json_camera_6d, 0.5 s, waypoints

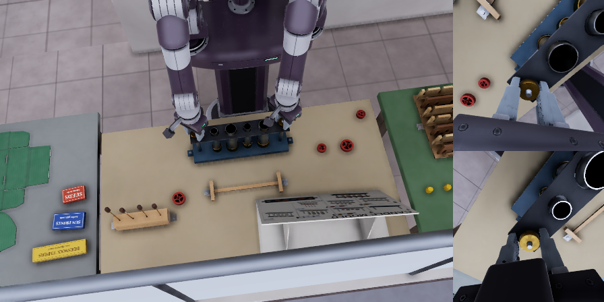R -104 -59 1349, 5 40 92, 84 48 -25, 34. L 186 -97 1349, 6 40 92, -64 -69 34, 28. Base. Camera 2162, -5 -40 -91
{"right": {"position": [-0.104, -0.059, 1.349], "rotation": [0.542, -0.782, 0.307, 0.839, 0.482, -0.254], "gripper": 0.034}, "left": {"position": [0.186, -0.097, 1.349], "rotation": [-0.765, 0.607, -0.216, -0.642, -0.689, 0.336], "gripper": 0.028}, "base": [0.000, 0.000, 0.000]}

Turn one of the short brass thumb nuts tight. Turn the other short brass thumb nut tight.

{"right": {"position": [-0.103, -0.058, 1.349], "rotation": [0.769, -0.602, 0.216, 0.637, 0.694, -0.336], "gripper": 0.000}, "left": {"position": [0.186, -0.097, 1.349], "rotation": [-0.919, 0.380, -0.106, -0.391, -0.836, 0.384], "gripper": 0.000}, "base": [0.000, 0.000, 0.000]}
